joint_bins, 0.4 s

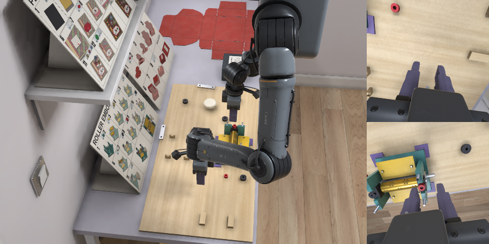R joints -19 25 -55 113 16 -82 42, 149 -75 153, 0 0 -100, 1 -100 0, 32. L joints -7 33 -36 98 -50 -62 -90, 244 201 94, 0 0 -100, 0 100 0, 30. Torso joints 785. Base. Camera 108 1310 1498, 12 -70 -71, -99 -14 -3

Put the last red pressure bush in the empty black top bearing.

79 94 237 140 90 134 59 86 131 124 68 129 195 118 118 81 128 128 128 128
